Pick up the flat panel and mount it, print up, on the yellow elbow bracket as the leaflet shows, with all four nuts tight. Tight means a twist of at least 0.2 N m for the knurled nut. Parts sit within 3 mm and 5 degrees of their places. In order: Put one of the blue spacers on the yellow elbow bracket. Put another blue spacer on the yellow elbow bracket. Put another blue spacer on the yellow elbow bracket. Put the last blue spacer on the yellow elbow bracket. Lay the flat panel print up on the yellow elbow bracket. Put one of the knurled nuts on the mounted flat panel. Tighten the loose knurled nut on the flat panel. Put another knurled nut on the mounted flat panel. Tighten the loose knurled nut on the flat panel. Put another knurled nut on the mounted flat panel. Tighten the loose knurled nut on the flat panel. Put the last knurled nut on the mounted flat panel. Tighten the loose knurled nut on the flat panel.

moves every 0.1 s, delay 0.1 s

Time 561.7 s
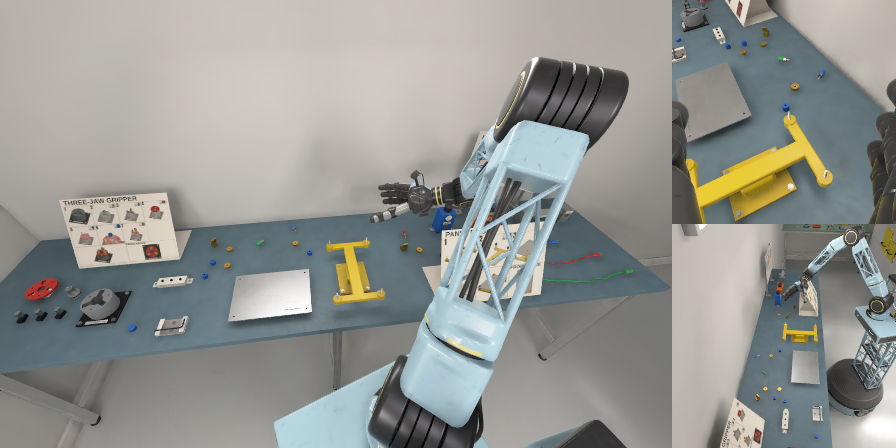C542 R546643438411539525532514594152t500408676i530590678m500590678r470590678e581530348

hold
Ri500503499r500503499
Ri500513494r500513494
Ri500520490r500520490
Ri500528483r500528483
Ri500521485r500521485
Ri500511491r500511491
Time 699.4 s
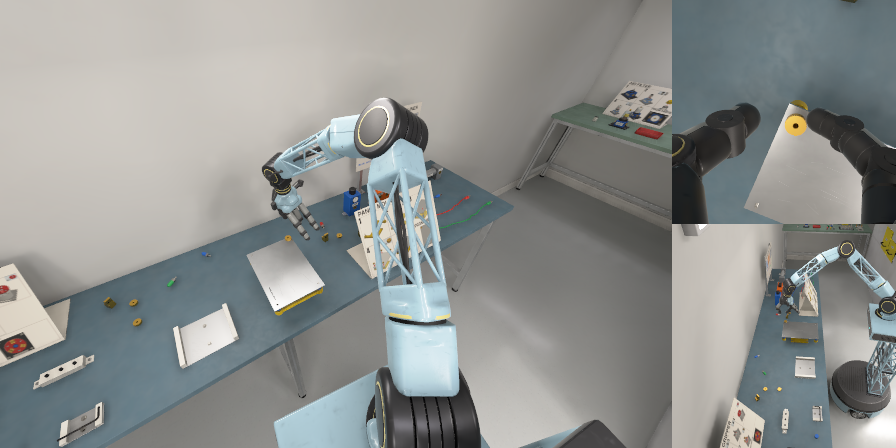C542 R457680462500597523581514443038t500468676i530622660m500529678r470625657e533554381

R498504508510481498500e507498499
R497503508510480499500e508498499
R494503506510478498500e508499500
R492502504510477498500e509499499
R490501501510476498500e509498499
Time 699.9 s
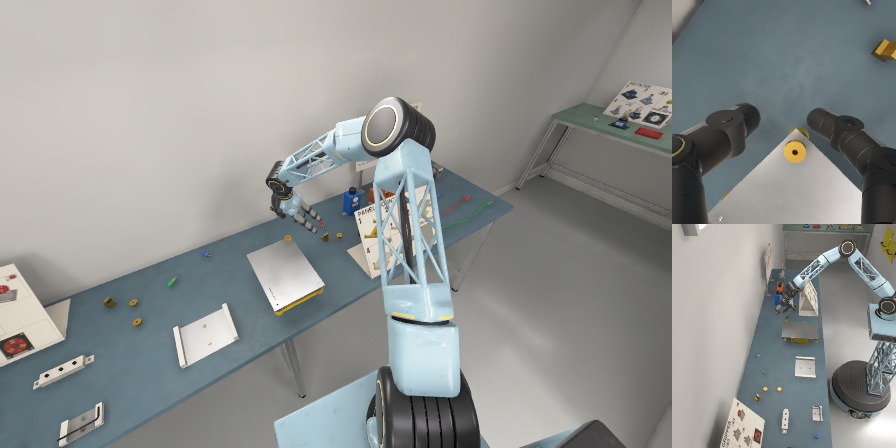C542 R454681466492592538597517480038t500468676i530622660m500529678r470625657e537554381

R489501499511474498500e509498499
R486501497511473498500e509498499
R484501494511472498500e509499499
R483500490511471498500e509499499
R482500487511471498500
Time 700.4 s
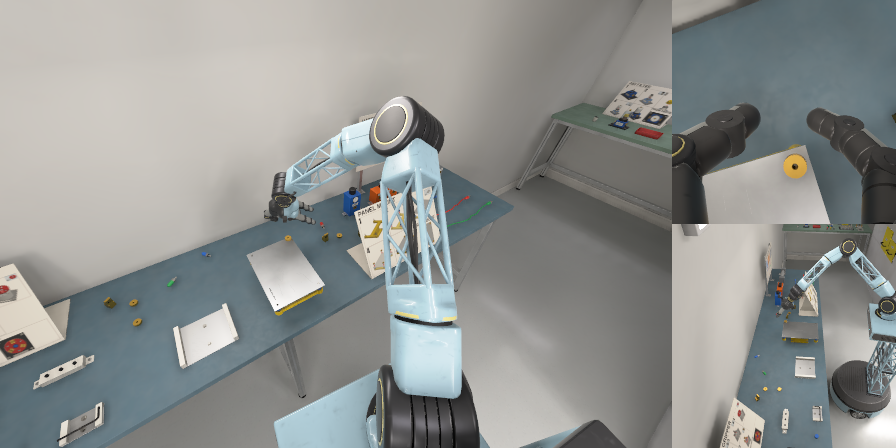C542 R447682464475585547594511531038t500468676i530622660m500529678r470625657e542554381

R481501485511470498500
R481502484511470498500
R484503485511470497500
R487505488511470496500e494497498
R490509492512471494500e485495496
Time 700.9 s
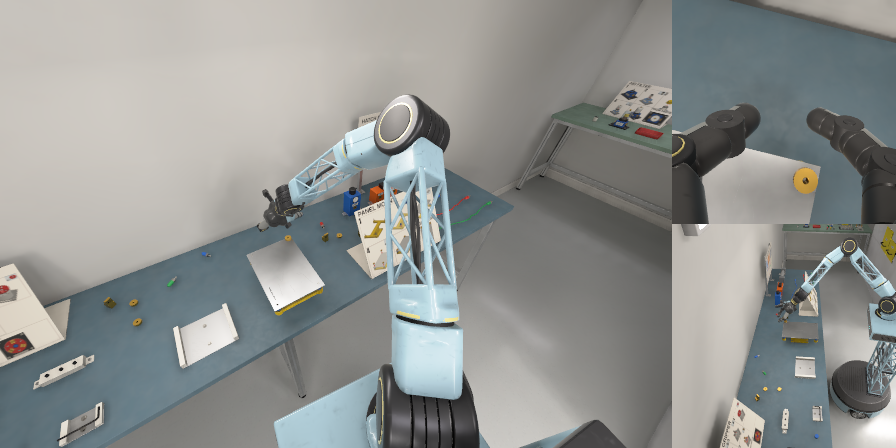C542 R438683457457578545568496573038t500468676i530622660m500529678r470625657e543553381

R494509499511473493500
R499508505510476492500
R502505510510477491500
R502502509510476490500e471493492
R499498507512472488500e471492491
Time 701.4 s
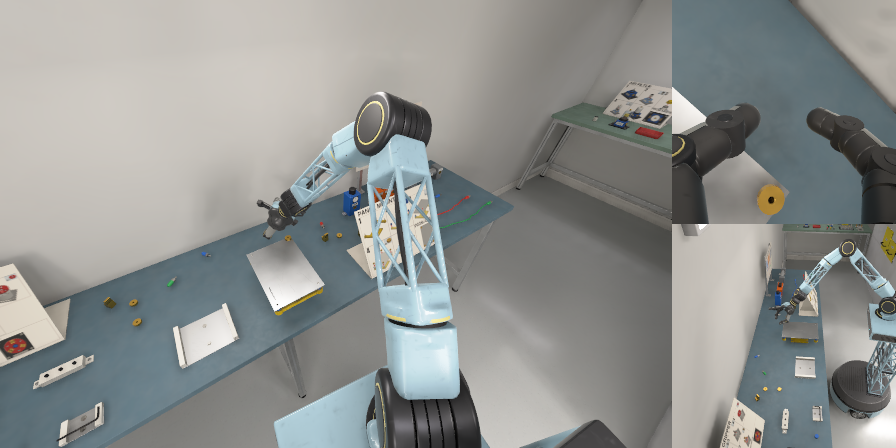C542 R436686458448577536521470593038t500468676i530622660m500529678r470625657e529549377

R497496503514466486500e472493491
R495496499514462485500e473494491
R495495496514461485500e475496492
R497496494513462486500e478496492
R500496493512464487500e481497493
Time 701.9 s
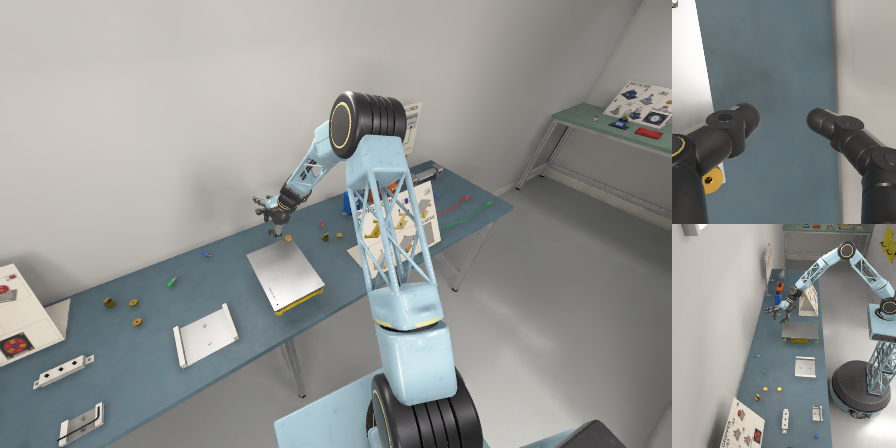C542 R434685458449583524459452578038t500468676i530622660m500529678r470625657e519547374

R501497493510466487500
R503497493510467487500
R504497493509468488500e485499495
R506497495508469488500e485499494
R507496495507471488500e485499495
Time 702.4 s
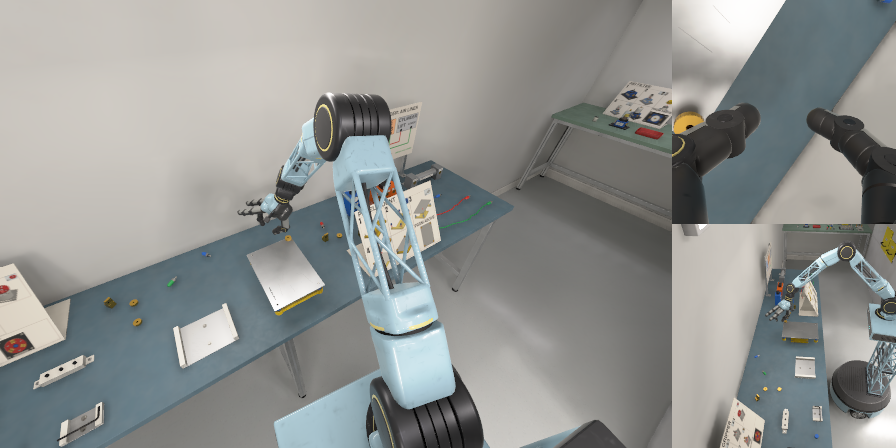C542 R436683454459591510412458522038t500468676i530622660m500529678r470625657e510546371

R509496496506472489500e487499495
R511495497505474489500e488499495
R511495498504475489500e489500495
R511495499504477490500e489500495
R512495499503478490500e490500496
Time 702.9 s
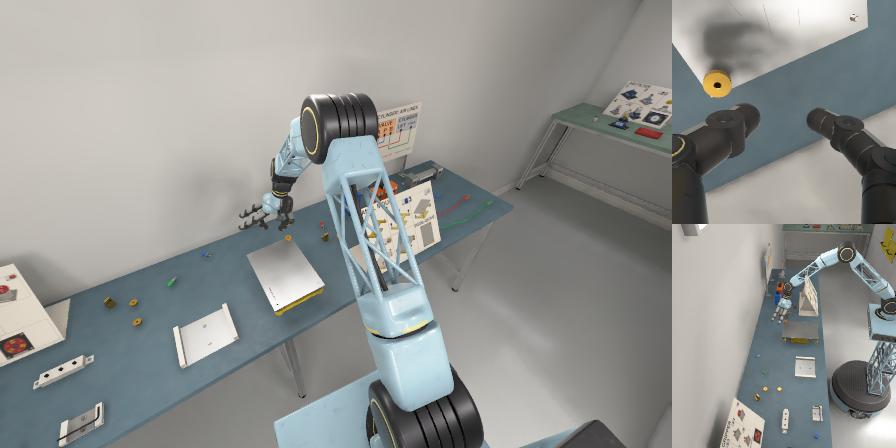C542 R441681452473596503406474479038t500468676i530622660m500529678r470625657e506545369

R512494500503480490500e490499496
R512493501502481491500e491499496
R510493501501483492500e492500496
R510494501501485492500e492500497
R510494501501486493500e493500497
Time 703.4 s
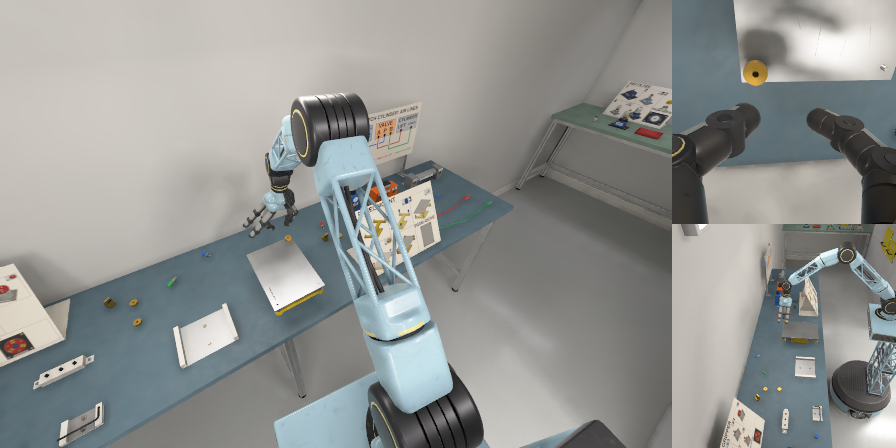C542 R448678452487599500416489446038t500468676i530622660m500529678r470625657e502545367

R509494501501488494500
R508495502501490494500
R507495502500492495500
R505496501500493496500
R504497501500495497500
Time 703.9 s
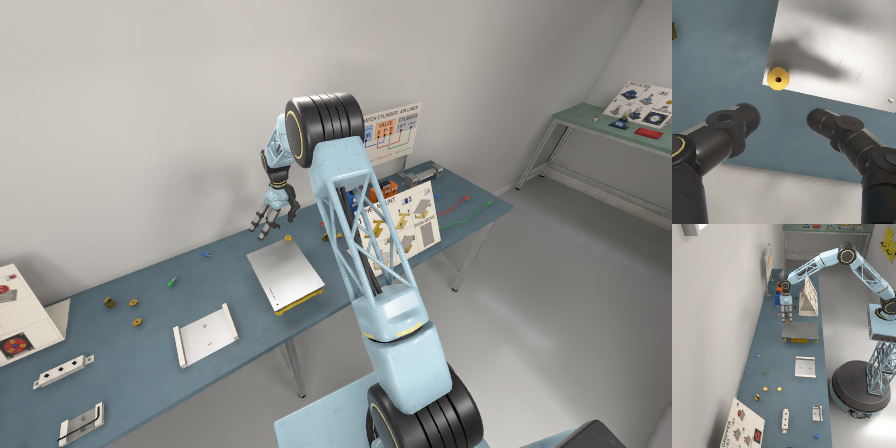C542 R452675453498600500428498430038t500468676i530622660m500529678r470625657e499545365

R503498500500496498500
hold
hold
R501512500
R500524500
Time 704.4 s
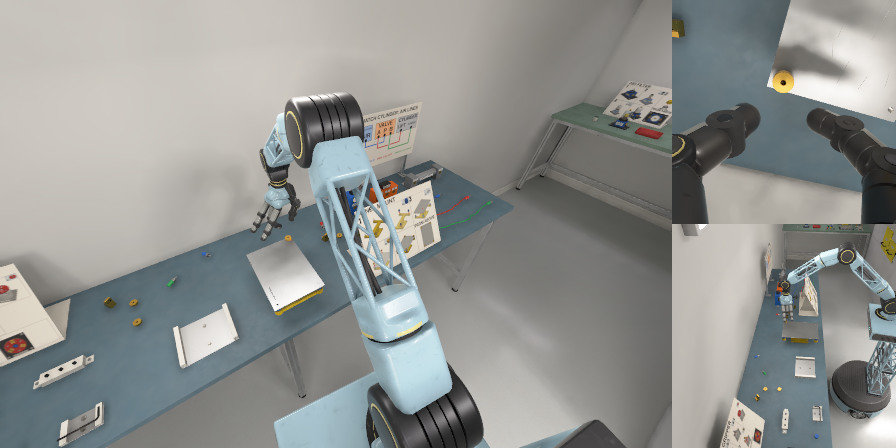C542 R453676453499600500431500428038t500468676i530622660m500529678r470625657e499545366

R500535500
R500536500e490517510
R501533499e490515508
R500526499e494512507
R500515500e498507504
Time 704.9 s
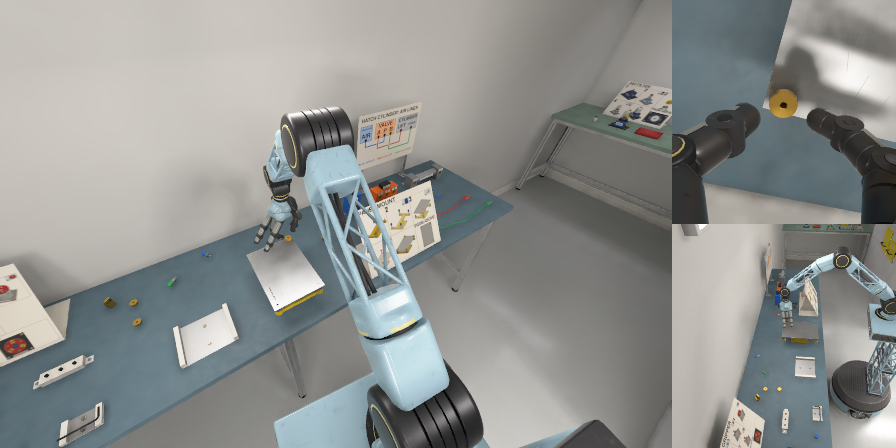C542 R453693453500600499431499428038t500468676i530622660m500529678r470625657e495553371

Re499503502
hold
hold
hold
hold
R500505500t500501500i500503497m500498500
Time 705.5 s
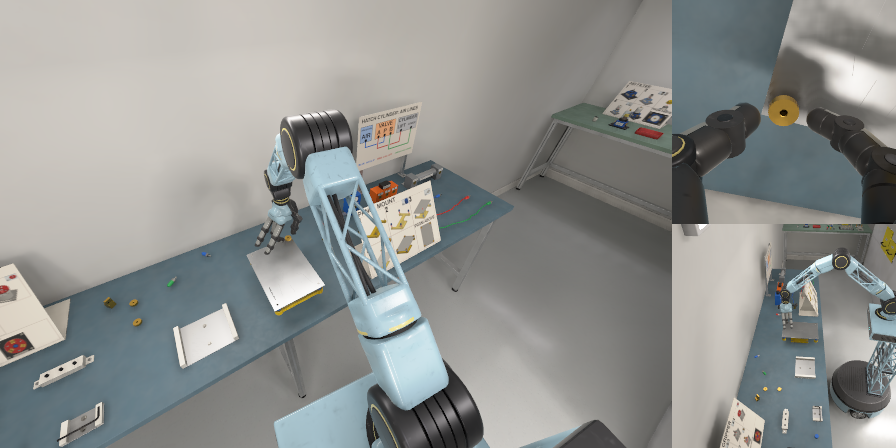C542 R453694453500600500431500428038t500468676i530622660m500529678r470625657e495554371

R499510500t500504499i500502498m500493498r500498502
R499509500t500502500i500503497m500498500r500499500
Rt500503499i500503497m500496499
Rt500501500i500505496m500502500r500501499
Rm500501500r500503497
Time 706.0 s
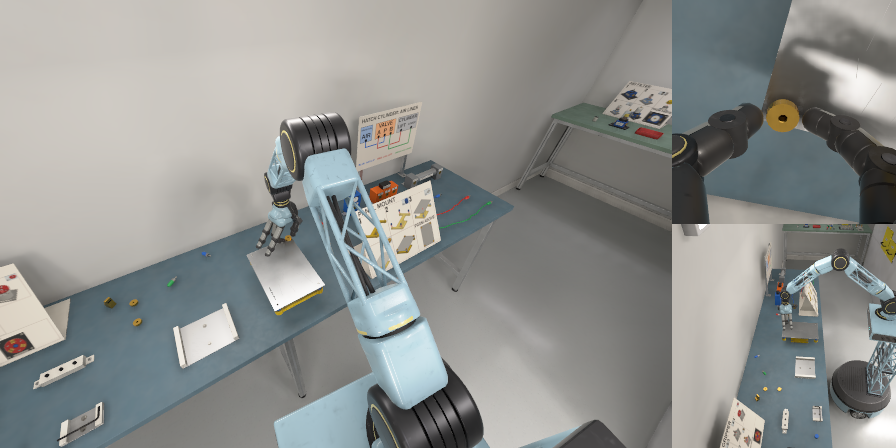C542 R453697453500600500431500428031t500471675i530621661m500525678r470620661e494556372

Rr500503497
R501500500500499499500i500501499r500505496
R501500500500497499500
R500500500500489500500r500505496
R500500500500479501500r500503497
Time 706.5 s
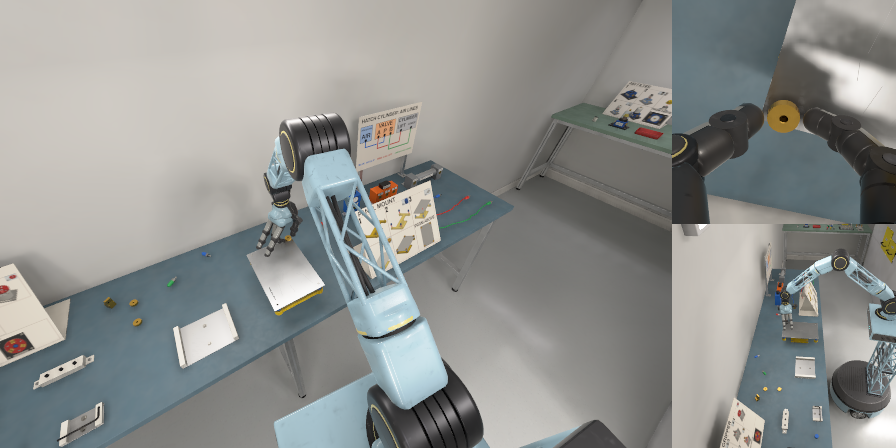C542 R453697453500600500436500423032t500471676i530625657m500526678r470623658e495556373

R500500499500465500500r500501499
R501500499500455500500
R500500500500450500500
R501500500500449501500
R500499500500454501500
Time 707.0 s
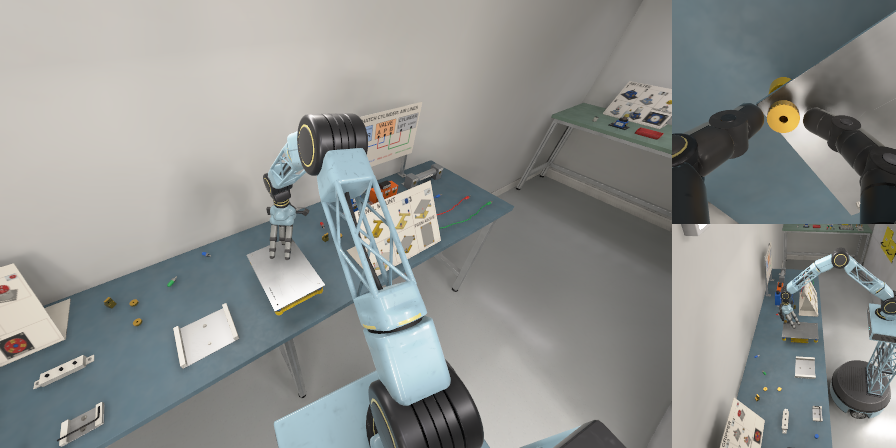C542 R453697453500600500509500400032t500471676i530625657m500526678r470625657e505557378

R500499500500461500500e514503507
R500499500500466500500
R500501499500471500500e528510514
R500501499500477501500e543517521
R501500501500481501500e549524524
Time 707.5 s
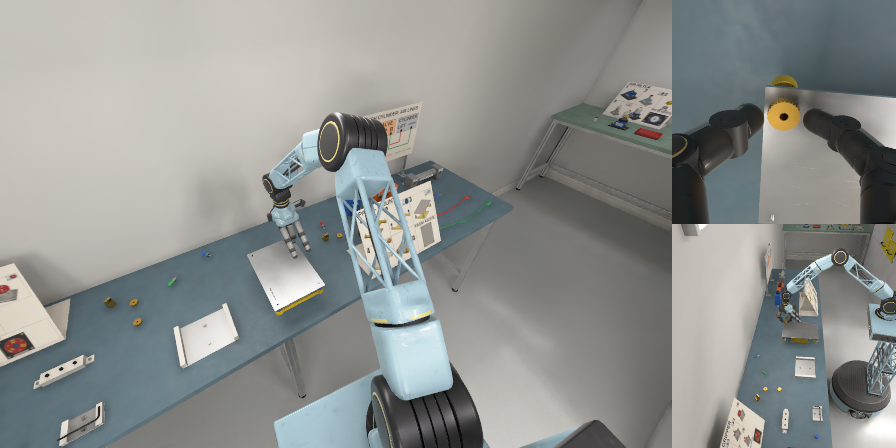C542 R453697452501600500563499422032t500471676i530625657m500526678r470625657e518561384

R499498501500485501500e543525520
R499499501
hold
hold
R500500499500500500500
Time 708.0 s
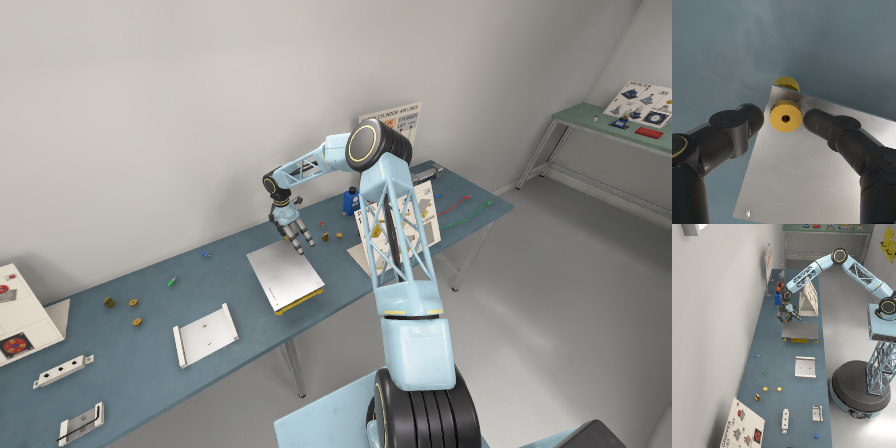C542 R453697453500600500573500431032t500471676i530625657m500526678r470625657e529567389

Rt500502500m500498500e503502502
R500500500500501500500t500504500m500496500
Re506506504
R500500500500502500500t500504500m500496500e508506504
R500500500500503500500t500504500m500501500e507505503
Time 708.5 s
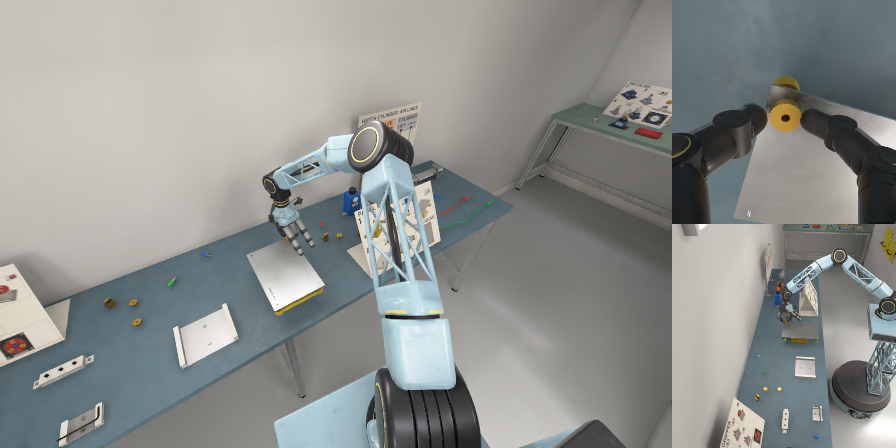C542 R453697453500600500572500430025t500475675i530625657m500523678r470625657e531569390

R500499500500505500500t500501500i500499501m500497499
R499500500500510500500t500504498i500496504m500491497r500496503
R500500500500518500500t500508497i500493506m500485495r500493506
R500500499500528500500t500509497i500492507m500484494r500493506
R499500499500539500500t500509497i500490508m500484494r500492506
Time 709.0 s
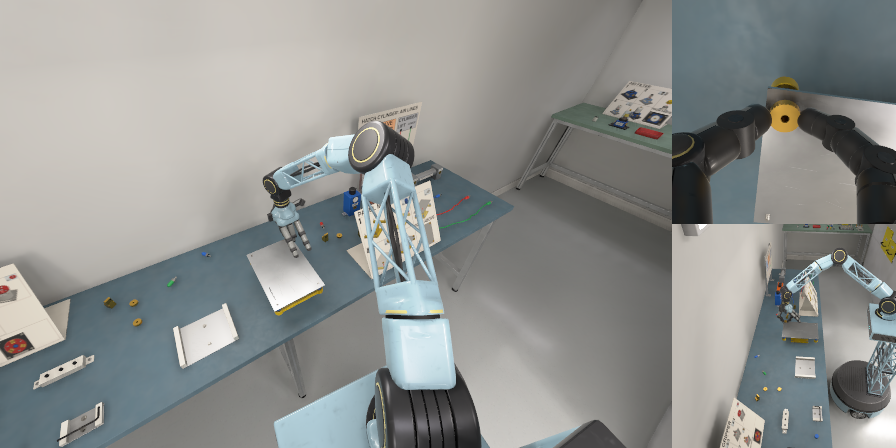C542 R453697453500600500551500414020t500478675i530617664m500521677r470619662e529568389

R499500500500545500500i500493505r500492506
R499499500500547500500i500494504r500492506
R499500500500548500500i500496503m500485495r500492505
R499500500500548500500i500495503r500492505
R499500500499549500500r500493504
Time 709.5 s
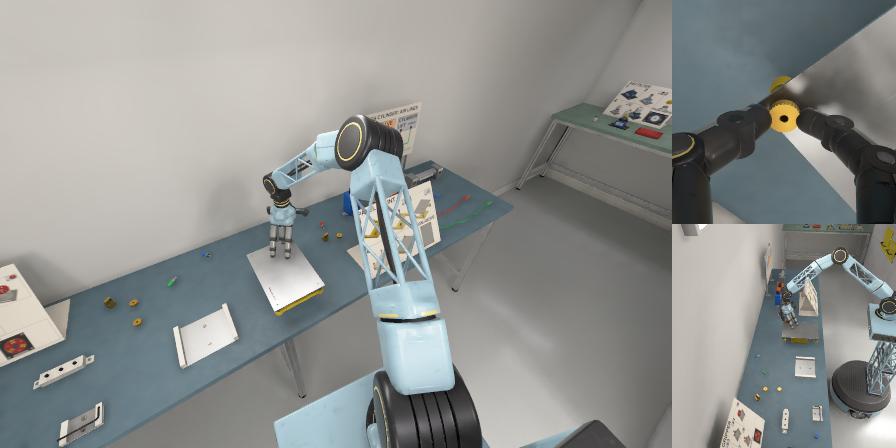C542 R453697453500600500478500403019t500478675i530609669m500520677r470608670e522563386

R499500500499550500500i500498501r500493504
R499500500500550500500i500497501
R499500500500550500500i500496502r500496502
R499500500500550500500
R499501500499550500500t500510497i500495503r500497501
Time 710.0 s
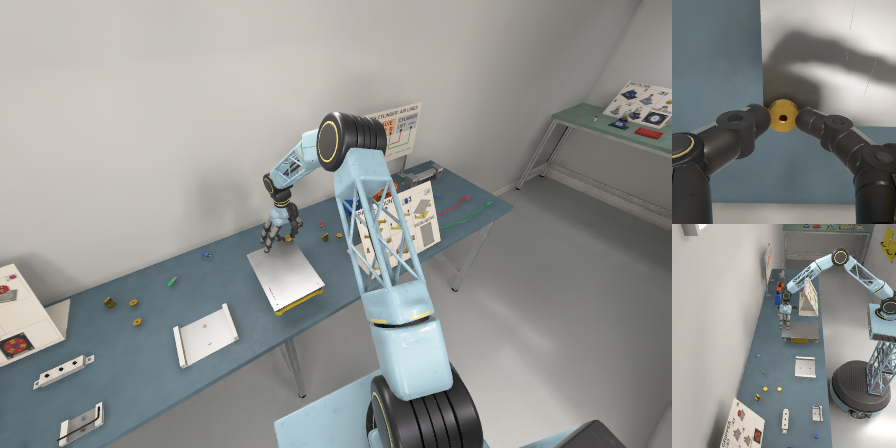C542 R453697453500600500410500457019t500477675i530603673m500520677r470599675e512559381

R499501500499550500500
R499501500500550500500r500497501
R499501500500551499500
R499501500500552499500
R500501500500552500500
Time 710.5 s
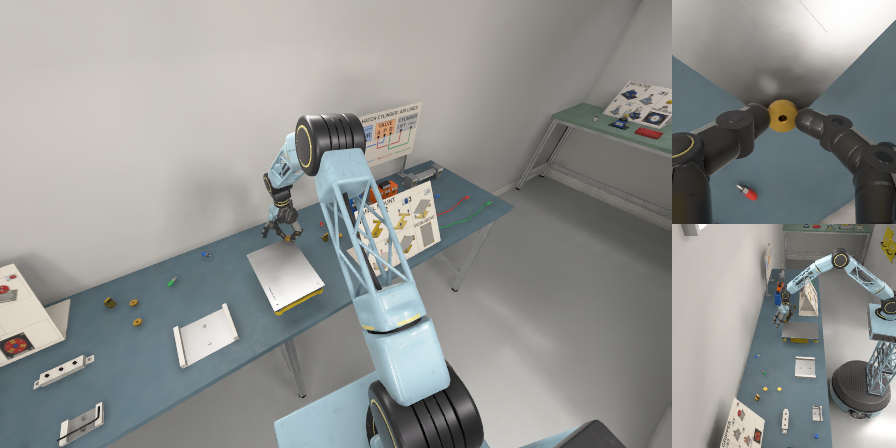C542 R453697453500600500416500554019t500476675i530598675m500519677r470596676e499556375

R500501500500552500500
R500502501500552500500
R500502501500552500500
R500501500500552500500
R500502500500552500500
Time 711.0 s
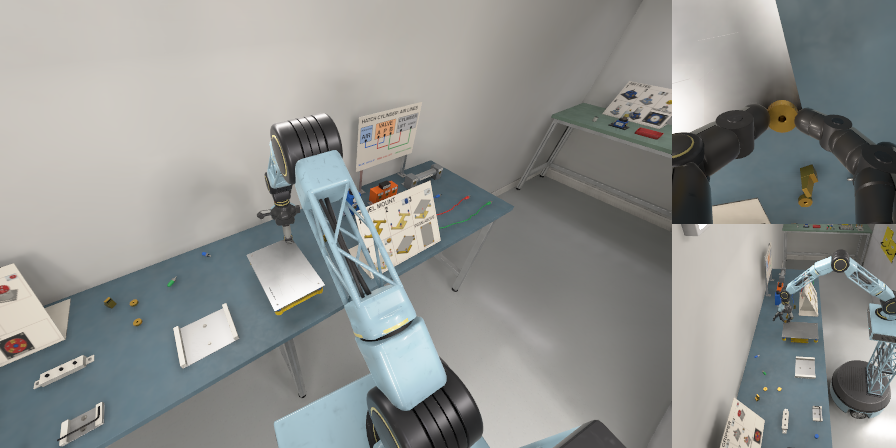C542 R453697453500600500485500599019t500476675i530598675m500519677r470595676e490556371

R500502501500552500500
R501502501500552500500
R501502501500551499500
R501502501500551499500
R501502501501550499500
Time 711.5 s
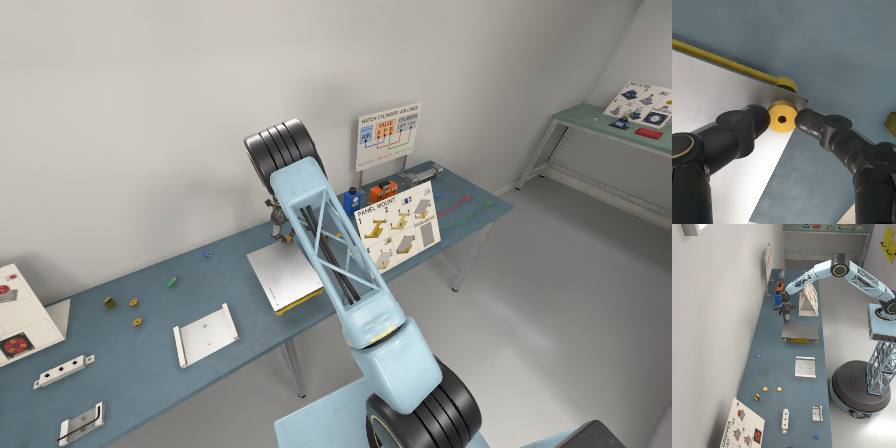C542 R453697453500600499570501571019t500476675i530598675m500519677r470595676e480558366

R501502500501550499500
R501502501500550500500
R501502501500550500500
R502502501500550499500
R502502501500549499500
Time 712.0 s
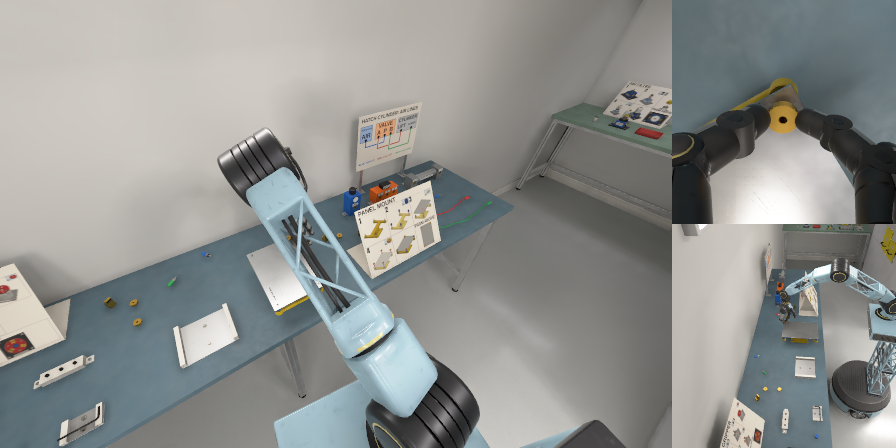C542 R453697453499600500599501489019t500477675i530598675m500519677r470595676e470561360

R502502501500549499500
R502502501500548499500
R502502501500541499500
R502502501500532499500e485511493
R503502501500519500500
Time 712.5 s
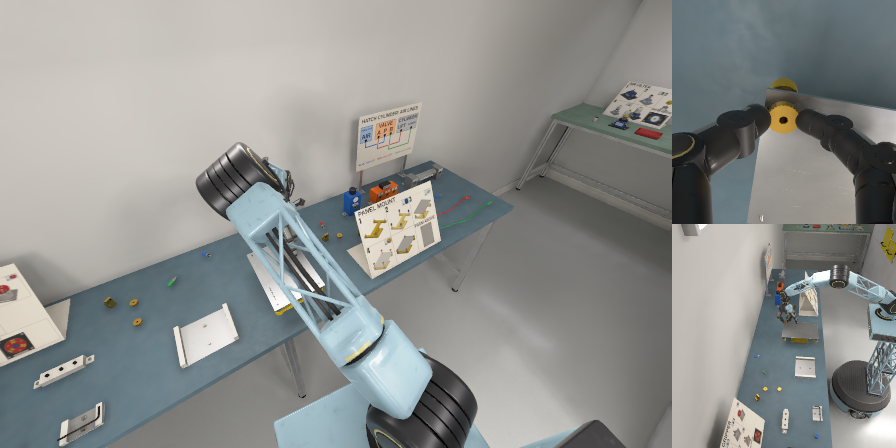C542 R453697453500600500556500417019t500477675i530598675m500520677r470595676e459567355

hold
R503502501
hold
Rt500508497m500489496r500499500
Rt500503499m500496499
R503502500500497499500t500499500m500500501r500501500
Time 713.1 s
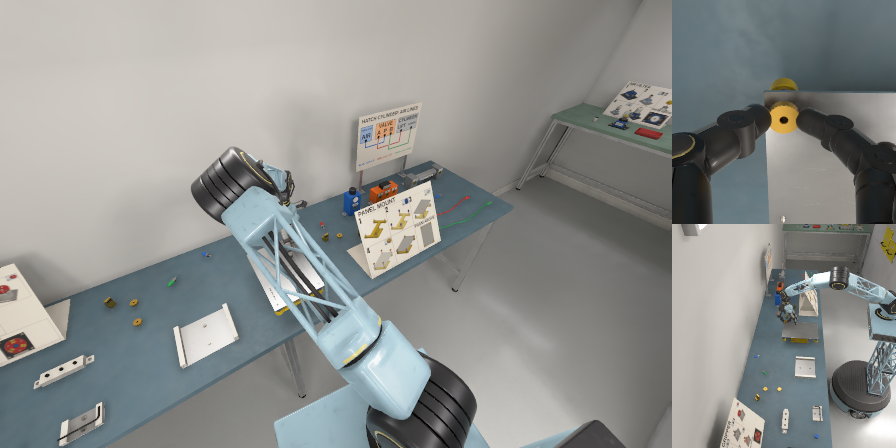C542 R453697453499600500550500414020t500477675i530598675m500521677r470594676e458568354

R503502500500489499500m500501500r500501500
R503502500500480500500t500499500
R502501500500467500500t500499500
R501500500500457500500t500497500m500502500
R500500500499452500500t500497500m500503500
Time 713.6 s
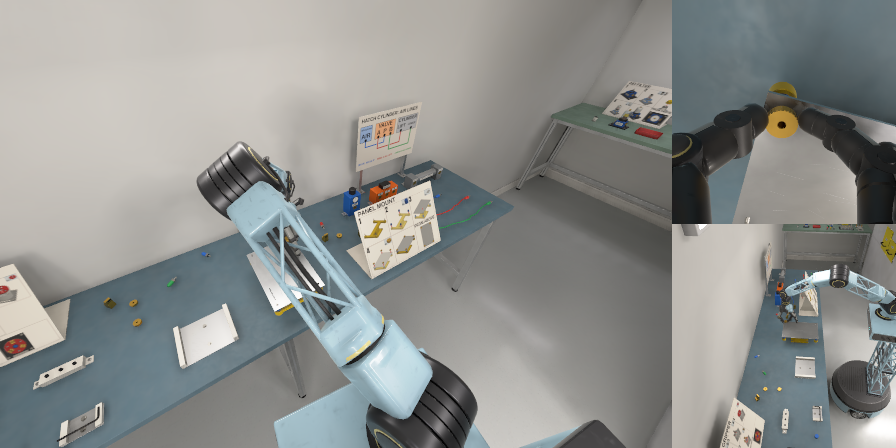C542 R453697453500600501577500437024t500474675i530598675m500522677r470596676e461566356

R500500499499451500500
R500500500500451500500
R500499500500451501500
R500500500500452500500
R500500501500451500500t500501500
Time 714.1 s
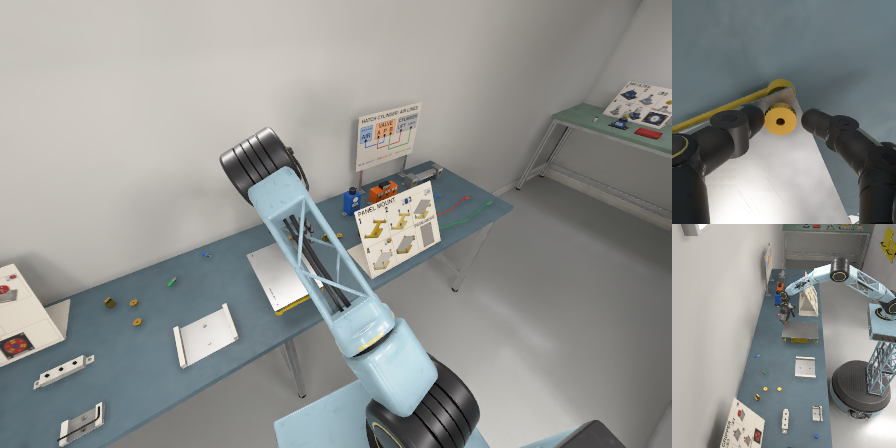C542 R454698453500600500598500520030t500472676i530598675m500525677r470596676e471561361

R499499500499450500500e517495509
R500499500499450501500i500508496r500508496
R500500500500450501500t500499500i500512493m500501500r500513493
R500500500500450500500i500511493r500513493
R499499500500449500500
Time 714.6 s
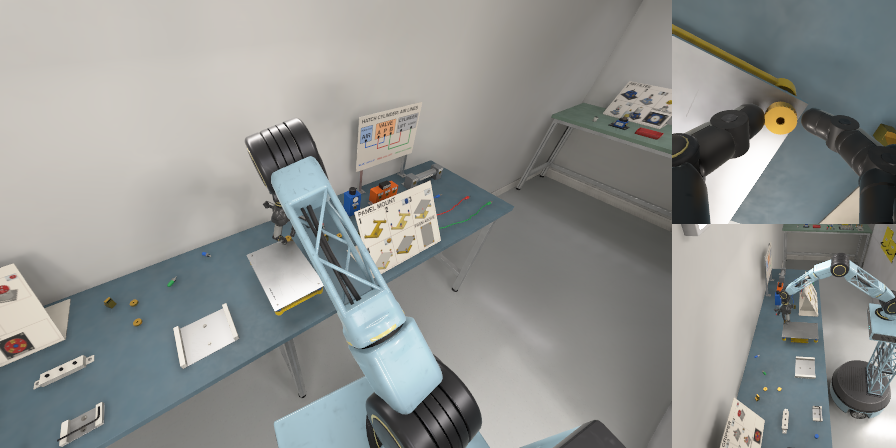C542 R453698453500600500545500589030t500472676i530607671m500525677r470605671e480558366

R499500500500449500500i500507495r500508495
R500500500500450500500i500510493m500501500r500510492
R499500500499450500500i500510492r500511491
R499499500499450501500i500508493r500509493
R499500500500450501500i500506495r500506495
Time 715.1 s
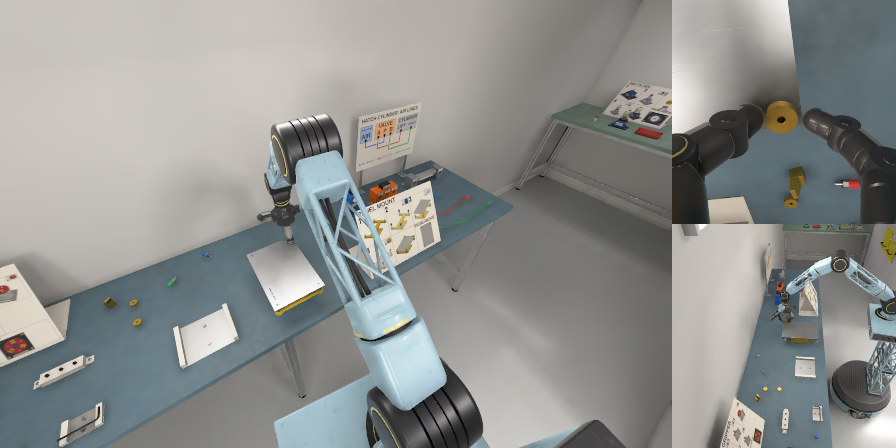C542 R453698453500600500448500586032t500471676i530620661m500526677r470621660e493556372

R500499499500450500500r500503497
R499500499500449500500
R499500499500449500500r500502499
R501500500500450500500
R500499499500450500500
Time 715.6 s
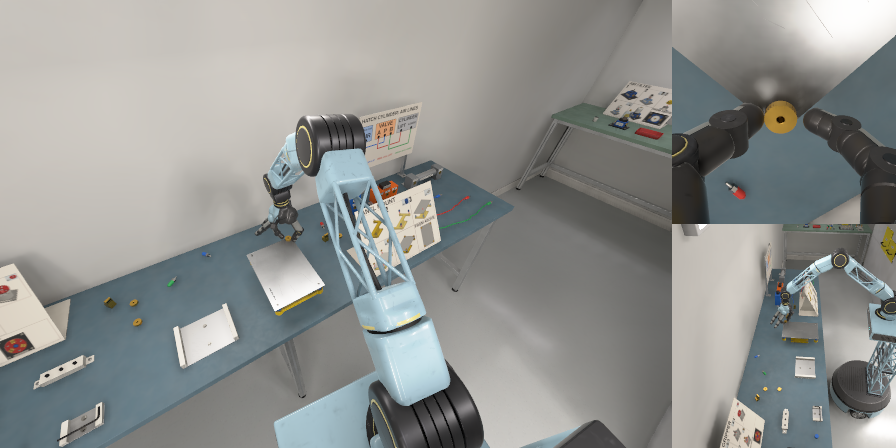C542 R453697453500600500401500511032t500471676i530625657m500527677r470625657e503557377

R500500499500450500500
R500500499500450500500
R500500500500450500500
R500500500500450501500
R500500500499450500500
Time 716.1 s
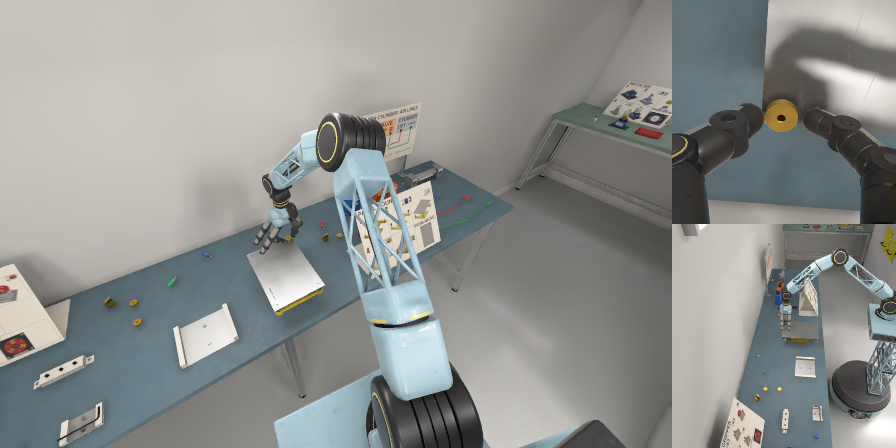C542 R453698453500600500431500428032t500471676i530624657m500527677r470625657e514560382

R501500500500451500500
R500499500500452500500
R500500499500452500500
R500500500500452501500
R501500500500452501500
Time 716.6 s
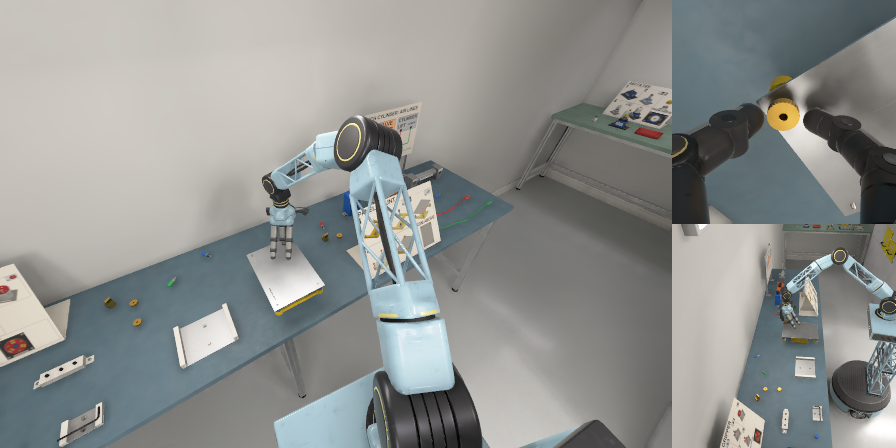C542 R453697453500600500512500401032t500471676i530624657m500527677r470625657e524565387

R501500500500452500500
R500500500500457500500
R500500500500465500500
R500500500500478500500
hold
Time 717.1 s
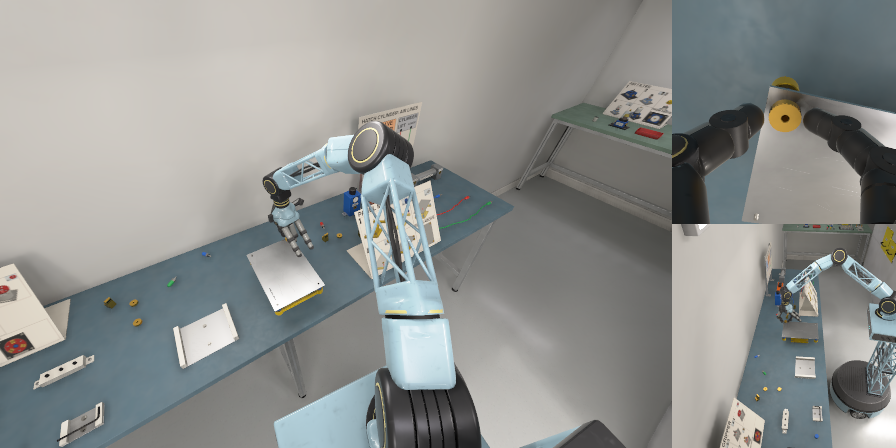C542 R453698453500600500572500431032t500471676i530624657m500527677r470625657e531570390

hold
hold
R500500500500501501500t500503500m500497500
R500500500500502501500t500504500
R500500500500503500500t500504500m500496500
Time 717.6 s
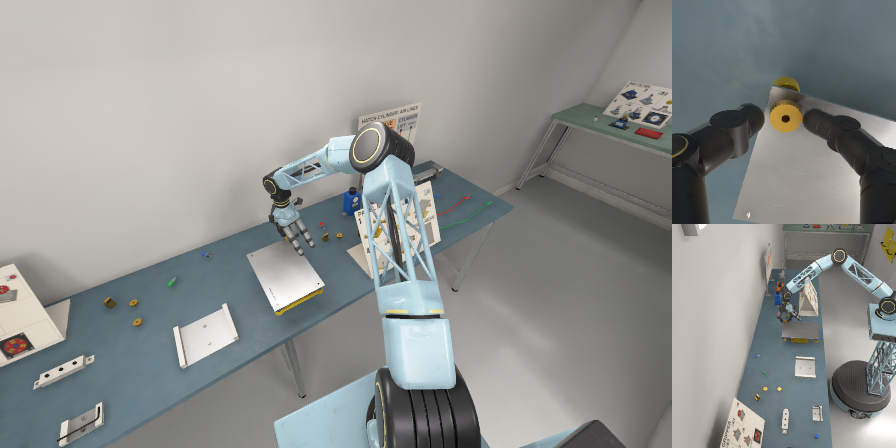C542 R453698453500600500572500431030t500472676i530624657m500525677r470625657e531570390

R500500499500505500500t500504500m500496500
R499500499500508500500t500501500m500501500
R500499500500516500500t500502500i500499500m500496499r500498501
R500499500500525500500t500506498i500496503m500490497r500495504
R500500500500535500500t500510496i500493506m500484494r500493506
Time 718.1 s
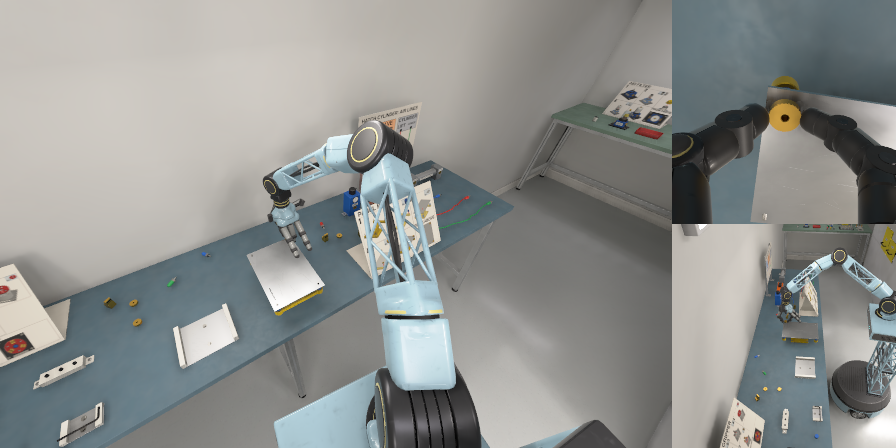C542 R453697453500600500554500416022t500477675i530622659m500522677r470622659e529568389

R500500500500543500500i500492506r500492506
R499500500500547500500t500510497i500492506m500485495r500492506
R499500500500548499500i500492506r500492506
R499500500499548500500i500492505r500492505
R499500500499549500500i500492505r500492505
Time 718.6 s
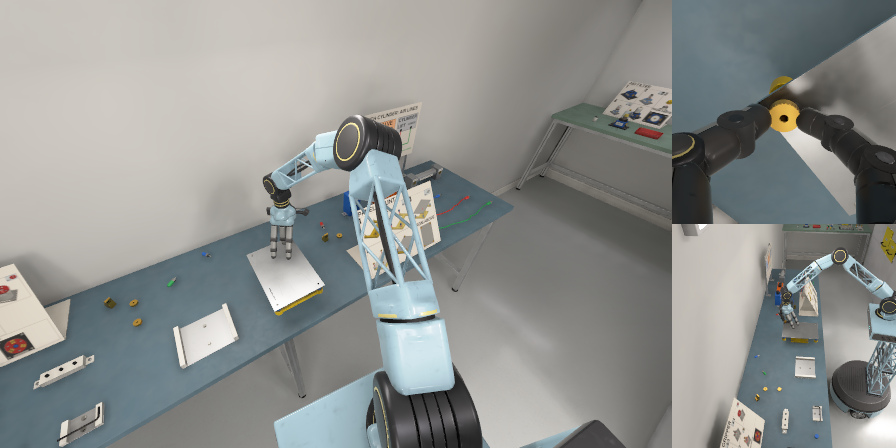C542 R453698453500600500474500403019t500477675i530611668m500520677r470610668e520562385

R500500499500549500500i500492505r500492505
R499501499500550499500i500492505r500492505
R499501500500550500500i500492505r500492504
R499501500499550500500
R500501500499549500500t500511496r500495502
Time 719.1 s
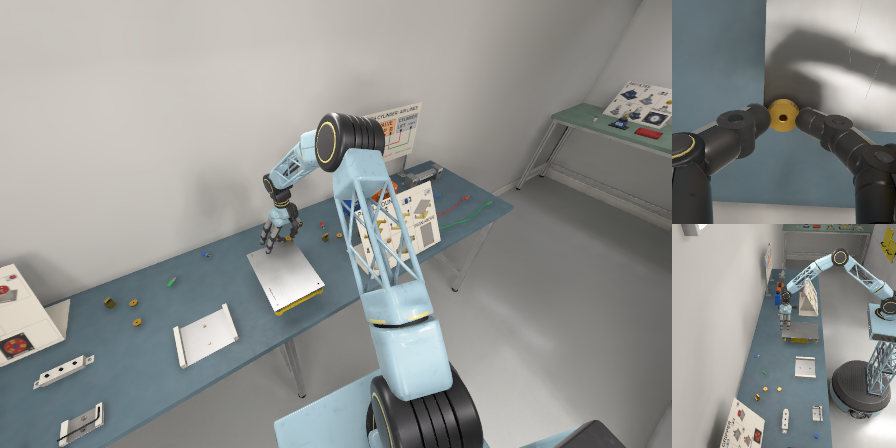C542 R453697453500600500412500452019t500477675i530600675m500520677r470599674e511559381

R499501500500550500500
R499501500500551500500
R499501500500551500500
R499501500500551500500
R499501500500552500500
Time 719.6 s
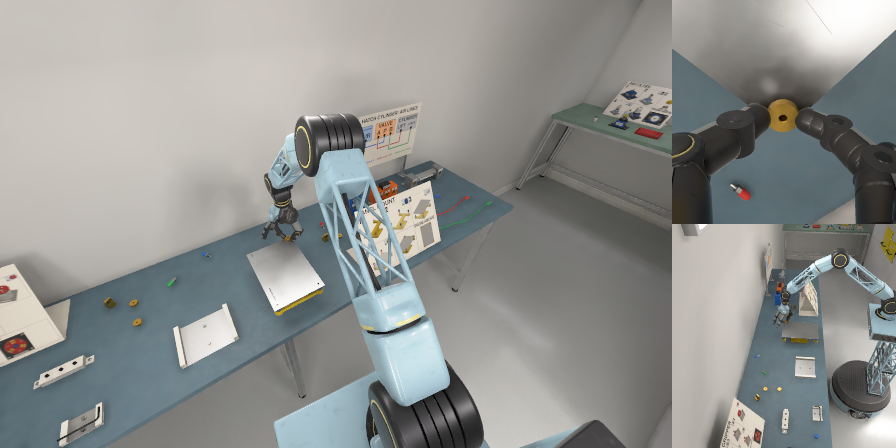C542 R453697453500600500408500540019t500477675i530598676m500519677r470596676e501557376

R499502500500552500500
R500502500500552500500
R500501500500552500500
R500502501500552500500
R500502501500552500500
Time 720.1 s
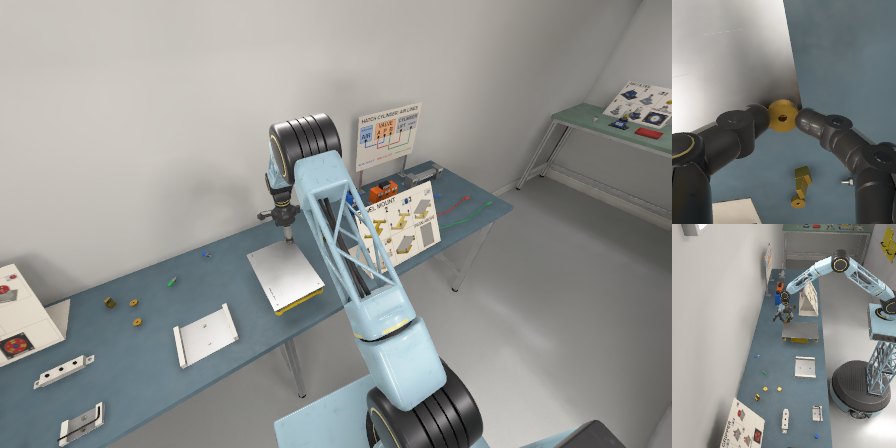C542 R453697453500600500488500599019t500477675i530598676m500519677r470596676e488556369

R500502501500551500500
R500502501500551500500
R500502501500550499500
R501502501500550499500
R501502501500550500500
